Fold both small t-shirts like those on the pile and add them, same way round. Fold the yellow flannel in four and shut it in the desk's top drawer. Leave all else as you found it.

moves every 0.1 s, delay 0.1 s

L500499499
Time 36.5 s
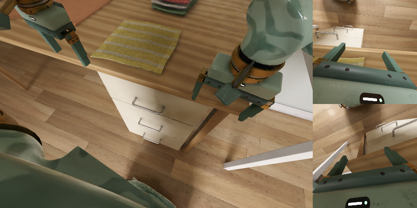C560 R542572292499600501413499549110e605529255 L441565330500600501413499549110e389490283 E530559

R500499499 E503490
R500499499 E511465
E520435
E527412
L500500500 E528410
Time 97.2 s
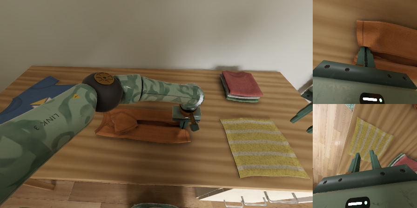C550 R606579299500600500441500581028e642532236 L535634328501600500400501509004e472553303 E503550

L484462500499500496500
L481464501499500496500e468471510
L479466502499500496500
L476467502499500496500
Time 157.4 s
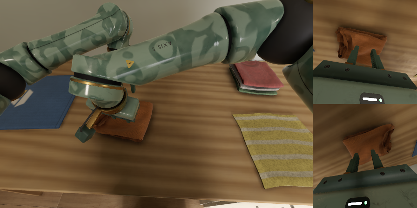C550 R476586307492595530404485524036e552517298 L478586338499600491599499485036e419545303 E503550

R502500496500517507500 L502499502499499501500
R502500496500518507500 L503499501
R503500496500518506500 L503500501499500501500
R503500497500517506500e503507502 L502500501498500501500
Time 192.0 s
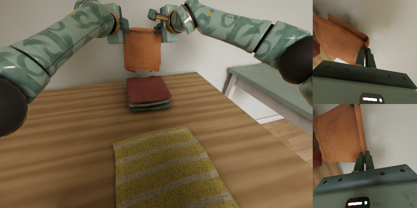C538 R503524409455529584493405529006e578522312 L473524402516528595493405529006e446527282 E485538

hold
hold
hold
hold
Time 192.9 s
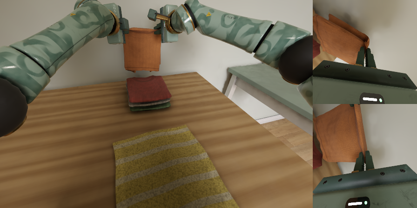C538 R503524409455529584493405529006e578522312 L473524402516528595493405529006e446527282 E485538

hold
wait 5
R502506496499500500500 L502507497499500500500
R504514493 L504515493498499500500
R505518492498500499500 L504519491498499500500
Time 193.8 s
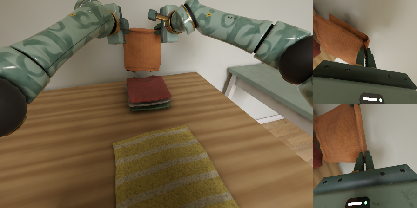C538 R503525408455530584493405530006e579522312 L473525401515528595493405530006e445527282 E485538

R504518491498500499500 L504518490498499500500
R503516489498500499500 L503517488497500499500e482507499
R504516487498500500500 L503516487
R503515486498500500500 L503516486498500500500
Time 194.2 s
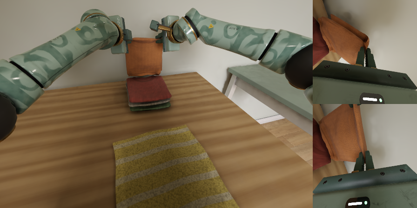C538 R504533405455533583492406532006e584525311 L475533398514531594492406532006e437532282 E485538

R503516486498500499500 L503516486497500500500
R503515486498500499500 L503515486
R503513485498500500500 L502515485498500499500
R503513485498500500500 L502515485497500499500
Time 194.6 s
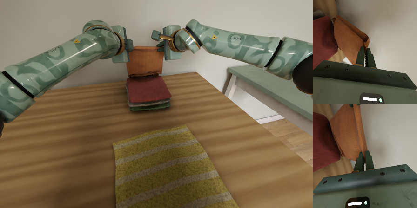C538 R506540399455536582491407535006e589527310 L476540392514534593492407535006e430536281 E485538

R503514485497500499500 L503514485497500500500
R503515485497500499500 L503514485497500500500
R503514486497500499500e508500497 L503514485497500499500
R503514485497500499500 L503515485497500499500
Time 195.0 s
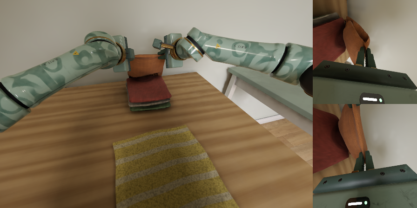C538 R507546393456539581491408539006e593529309 L477546386514537592491408539006e425540279 E485538

R503513485497500499500 L503514485497500499500
R503513484497500499500 L502513484497500500500
R502512485 L502512485497500500500
R502508491 L501507491
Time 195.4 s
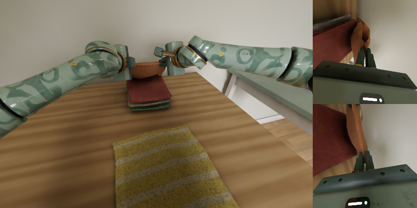C538 R508552387456543579489410543006e596529308 L479552380515541590490410543006e421543278 E485538

R501503496499500500500 L501502497
R500499499
hold
hold
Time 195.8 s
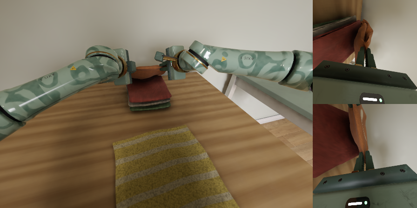C538 R508555384456544578489411544006e597530307 L479554378515542589489411544006e420544278 E485538

hold
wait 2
R502504492499500499500 L501504491498500499500e495498498
R503508485497500499500 L503508484497500499500
R504510482496500499500 L503510482496500499500
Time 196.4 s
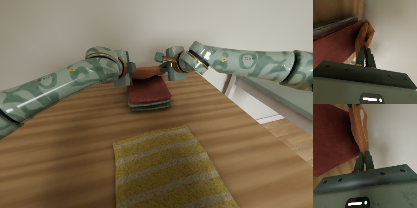C538 R509556382456546578488412546006e598530307 L480556375515544589489412545006e420544277 E485538

R504510482496500499500 L503511483496500499500
R503511483497500499500 L503512483496500499500
R503511483497500499500 L503512482496500500500
R504511483496501499500 L503511483496500500500
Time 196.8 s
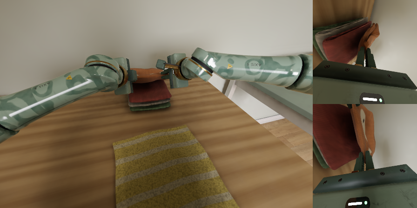C538 R510561375457550575487414550006e601531306 L481561368516548586487414550006e416546276 E485538

R504511483496500499500 L503511483496500499500
R503512483496500499500 L503512483496500499500
R503512484496500499500 L503512484496500499500
R503513484496500499500 L503512484496500499500
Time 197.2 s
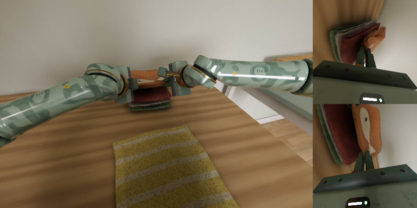C538 R512566368458555572487417555006e603532305 L482566361517553583487417555006e414548275 E485538

R504513484496500499500 L503513484496500499500
R503514485496500499500e503499498 L503514485496500499500
R502513487497500499500 L502514487496500500500
R502511491 L501511491
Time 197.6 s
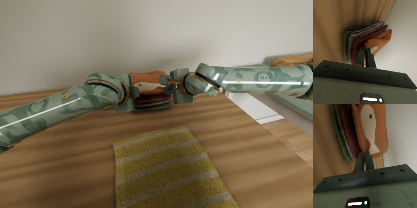C538 R513571363458558570486420558006e605533304 L484571356517556581486420558006e412551274 E485538

hold
hold
hold
hold
R500501500 L500501500
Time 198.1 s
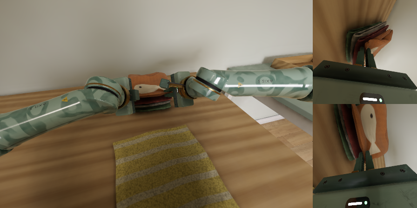C538 R513572361458558570486420558007e606533304 L484572354517556581486420558007e412552274 E485538

R500498500 L500497500
R500497500
hold
hold
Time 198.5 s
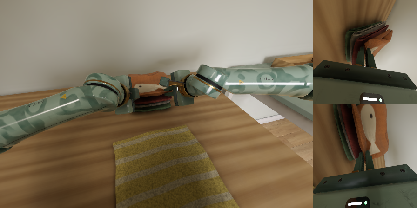C538 R513571361459559569486420559006e606532303 L484571354517557580486421559006e412551273 E485538

hold
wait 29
R500500499499500500513 L500500499499500499514
R501499499 L500499499
R501499499 L501501498
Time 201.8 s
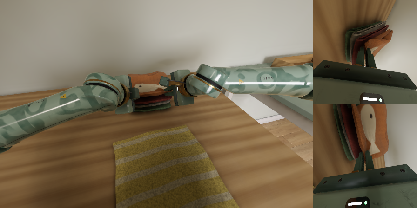C538 R513571361458559569486421559009e606532303 L484570354517557581486421559016e412551273 E485538

R500500500 L500500500
R500498499 L500499499
L500498499
R500498499
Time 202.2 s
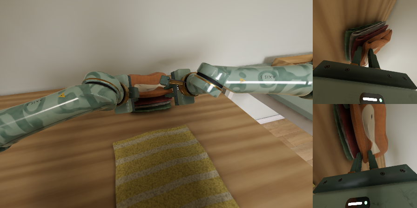C538 R513570360459560569486421560019e606532303 L484570353518557580485421560020e412550273 E485538

hold
hold
hold
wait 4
R504499491 L502499490501500501500
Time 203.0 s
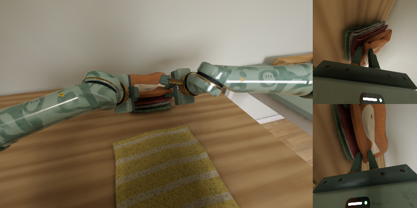C538 R513570360459560569486421560019e606531303 L484570353518558580485421560020e412550273 E485538

R508498483501500500500 L504499482502500501500
R509497481502500501500 L503498480
R506497485502500500500 L501497484501500500500
R503497492501497496500 L498496490499499500500
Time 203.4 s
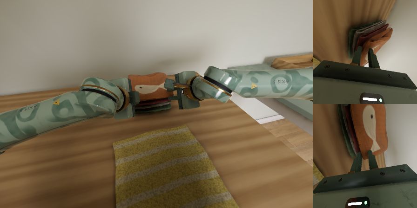C538 R516569354458558570486420558019e610532301 L485569347517556581486420558020e410551272 E485538

R501495497500494491500 L496495495497497500500
R499492500499492488500 L494493497495496499500
R498491501499491487500 L491492497494496499500
R496488502499491486500 L488490497493496499500
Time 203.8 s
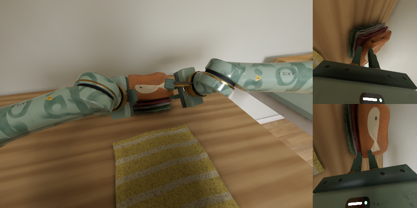C538 R516567353460564566470423556019e610529300 L483567345515560579483423561020e410548272 E485538

R496486503498491485500 L486488496493496499500
R495484505498491485500 L484486496493496499500
R493482507498491486500 L482485496493496499500
R491479510499490486500 L480483496493495499500
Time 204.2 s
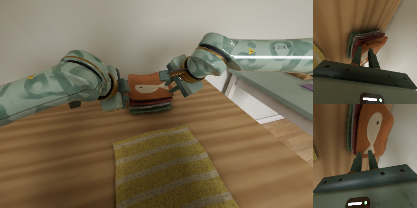C538 R514561355467573560447433552019e604521302 L477562343511567573478430568020e408543271 E485538

R490477513499490486500e474474503 L479482496494495499500
R488476517499491486500e469475504 L477480496494496499500
R487476518499492487500 L478481495494496499500
R492485511499495492500 L485488497496497500500
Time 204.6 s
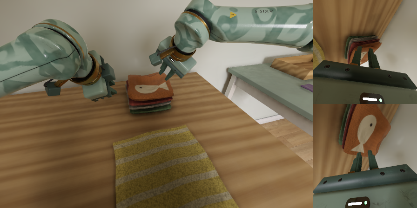C538 R509551362475580554428447545019e593511304 L467554342508574567472437573020e404536269 E485538

R497494504500498497500 L495495499498499500500
R501499500
hold
R500499499500501501540
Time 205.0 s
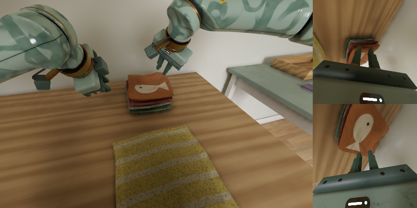C538 R508549364477582553424451542019e587508304 L465552341507576565471440574020e403533268 E485538

R498499499499506504540
R496500499499512508540
R494501499499515510540
R495501500498516511533
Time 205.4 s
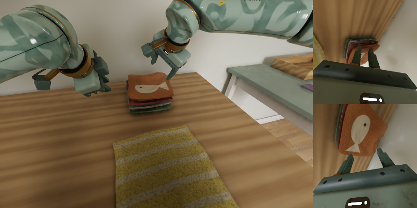C538 R507549364477581555433446552085e587508305 L465552341507576565471439574020e403533268 E485538

R495501500498516511500
R495502500498515511500
R495502500499515511500
R495502500499516510500
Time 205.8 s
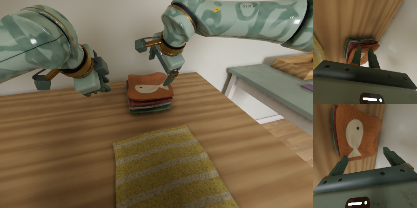C538 R505550364477579557457439566104e586510306 L465552341507576565471439574020e403533268 E485538

R495502500498515510500
R495502500498515511500
R496502500498515511500
R497502500498515510500
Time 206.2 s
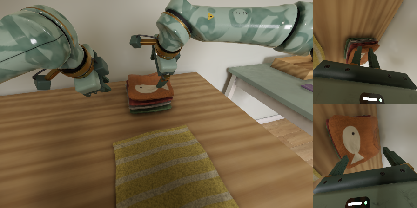C538 R502551364478577560484436575104e584512307 L465552341507576565471439574020e403533268 E485538

R497503501498516510500
R496503501499516511500
R496503501499515511500
R497503501498515510500
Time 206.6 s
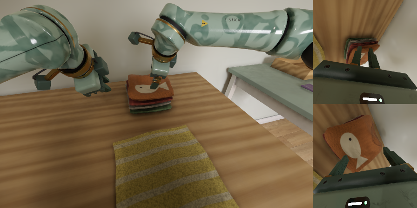C538 R501553365480575563512438578104e582513308 L465552341507576565471439574020e403533268 E485538

R497503501498515511500
R497502501498515511500
R498503501498514512500
R497504501498514512500
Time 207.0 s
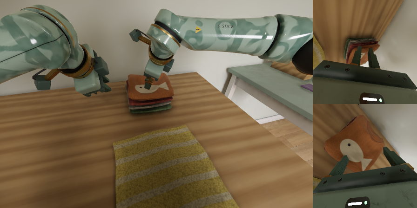C538 R499554366482574564539445574104e580516310 L465552341507576565471439574020e403533268 E485538

R497504501498513512500
R497504501498513513500
R498505501498514513500
R498506501497514513500
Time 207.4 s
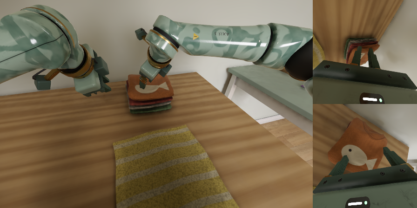C538 R498557366481573565562457566104e579519311 L465552341507576565471439574020e403533268 E485538

R497505502497513512500
R498505503498513512500
R498505502498514513500
R498506502498514513500
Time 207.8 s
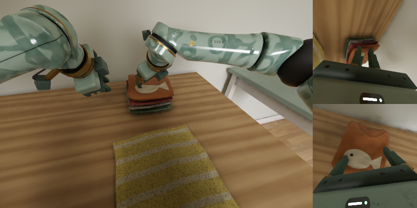C538 R497559368481572566581474552104e578523312 L465552341507576565471439574020e403533268 E485538

R498506503498513512500
R498506503498513512500
R498506504497514513500
R498506505498513512500
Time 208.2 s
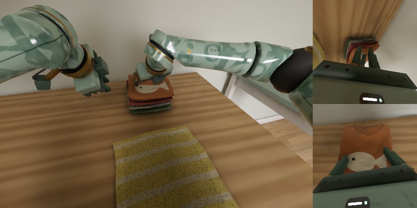C538 R496562369481571567593492535104e577528313 L465552341507576565471439574020e403533268 E485538

R498508506499509508500
R498508508499504504500
R497508511
R497508513
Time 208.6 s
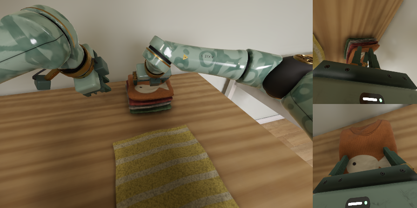C538 R495566372481571568597503524104e576532314 L465552341507576565471439574020e403533268 E485538

R497506514501500500500
R497503514
R497501514
R497500515501500500500
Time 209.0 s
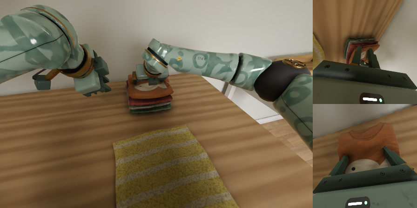C538 R494568379481571568597503524104e573534315 L465552341507576565471439574020e403533268 E485538

R496500516
R496500515
R496499515501500501500
R496499515
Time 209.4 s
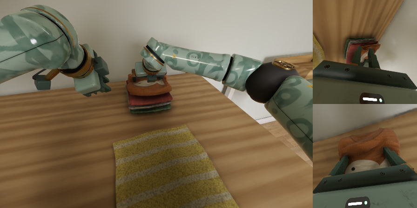C538 R492569385481571568597502524104e568536315 L465552341507576565471439574020e403533268 E485538

R497499516502500500500
R496499517
R496499518502500500500
R495499519502500501500
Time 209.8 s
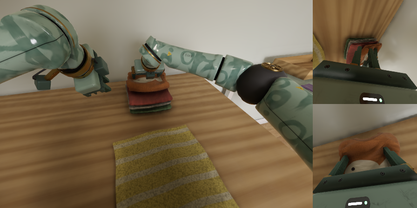C538 R490569393481569569597502524104e563537315 L465552341507576565471439574020e403533268 E485538

R496499517502500501500
R496499514502500501500
R498496508
R500492502
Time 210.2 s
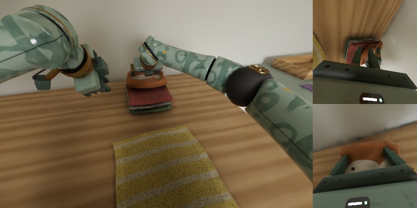C538 R489569400480568571597503524104e557538315 L465552341507576565471439574020e403533268 E485538

R501483498501500500500
R501474495
R502466492
R503464489
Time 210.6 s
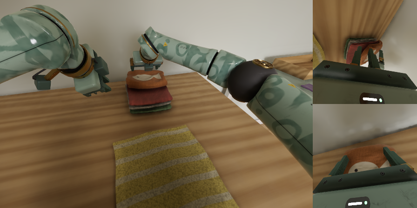C538 R489561398480567571597503524104e557535315 L465552341507576565471439574020e403533268 E485538

R502477492
R501492497
hold
hold
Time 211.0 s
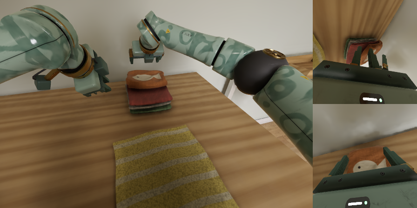C538 R490553396480567571597503524104e558529314 L465553341507576565471439574020e403533268 E485538

hold
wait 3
R508496496500493496491 L501498502500501500524
R517493493500487492500 L502497506499501500500
R521493492500484490491 L503497507498501499500
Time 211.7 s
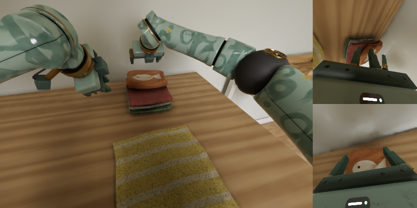C538 R491552396479568571596500528095e560529314 L465552342507576565471439574038e403533268 E485538

R520494492500484490500 L503497508
R517495492500484490491 L503498508499501499500
R516496492500484490500 L504498508499501499500
R515497491500484490491 L505498509498501499500
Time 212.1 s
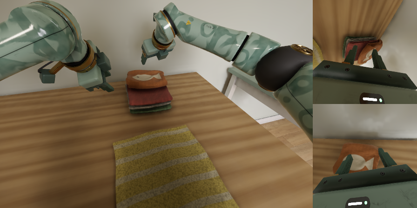C538 R499550393473571566586487549077e571527314 L466552345509577563471442576044e406533270 E485538

R514497491500485491500 L505498510498501500500
R511498491500485491491 L505498510499502500500
R509499491500484490500 L504499510499501499500
R506499490501484490491 L505499510499501499500
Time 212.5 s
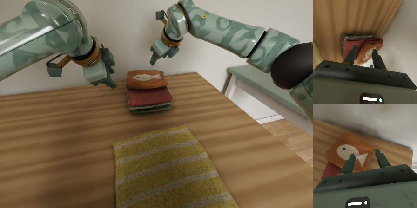C538 R504549390470574560572476565059e577525313 L468551349510579560472444578044e410532272 E485538

R505499489501485491500 L505499511499502500500
R504500489502485491494 L506499511499503500500
R503501489502484491500 L507500512499504499500
R502503489503484491500 L508501513499504499500
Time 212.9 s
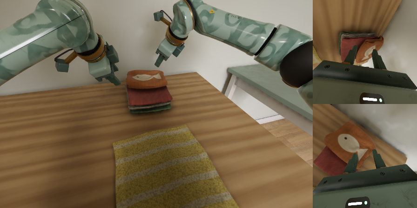C538 R507549386467578554548465580044e581524312 L470551355513580558475446580044e414533275 E485538

R502504489503484491500 L509502514500504500500
R502505489503484491500 L509503514500504500500
R502506489503484492500 L509503514499504499500
R501507489503484492500 L509504515499504499500
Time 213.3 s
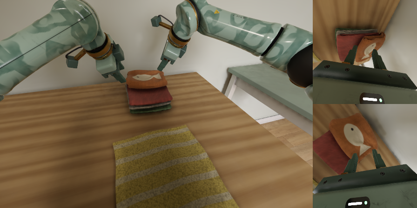C538 R508551381466580549522456587044e584523311 L474553361517581556479448583044e421534278 E485538

R501508489503484491500 L510504516500504500500
R499509489502484491500 L511504517500504500500
R498509490502485492500 L510504516500503500500
R499505493502491495500 L507502509500502500500
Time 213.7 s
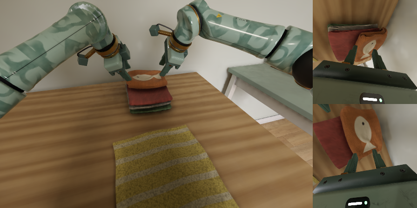C538 R508555377465582544495451587044e586524311 L478555368521582553484450585044e430534280 E485538

R500501497
L500499499
hold
hold
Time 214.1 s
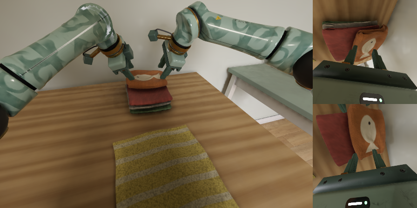C538 R508556375465583543486450585044e586524311 L480556370522582552486450585044e434534281 E485538

hold
R500507499 L500507499
R500515499 L500515500
R500519500 L500518500
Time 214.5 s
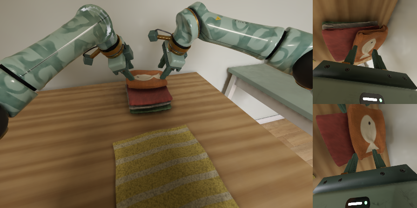C538 R508557375465583543486450585044e586524311 L480557370522582552486450585044e433535281 E485538

R500516500 L500516500
R500513500 L500514500
R500512501 L500511501
R500510502 L499510502
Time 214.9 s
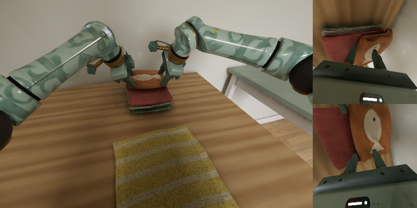C538 R508565375465583543486450585044e587528311 L480565371522582552486450585044e432539281 E485538

R499508503 L499508503
R499507504 L499506504
R499505504 L498505504
R499502502 L499503502
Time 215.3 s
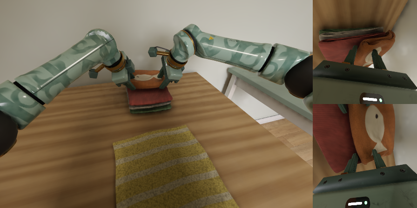C538 R507569377465583543486450585044e586530312 L479569372522582552486450585044e433541281 E485538

R499502501
hold
L500499500
hold
